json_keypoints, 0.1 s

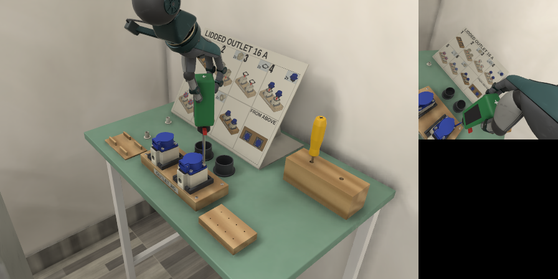R 268 -476 278, 3 -4 -100, 36 -93 4, 37, tips 2 22 122, 25 72 126, 7 76 126. Base. Camera -371 -174 608, 75 -38 -54, -44 -90 1
{"arm": {"points": [264.9, -471.3, 397.9, 258.0, -449.0, 276.7, 278.4, -502.3, 279.2], "thumb": [1.7, 21.9, 122.4], "index": [24.6, 71.8, 125.6], "middle": [7.3, 76.4, 125.5]}, "base": [0.0, 0.0, 0.000]}

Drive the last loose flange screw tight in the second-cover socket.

{"arm": {"points": [265.0, -471.4, 396.7, 260.7, -456.1, 275.9, 275.7, -495.4, 277.8], "thumb": [14.0, 59.3, 108.9], "index": [20.1, 47.6, 118.1], "middle": [8.2, 60.1, 120.5]}}
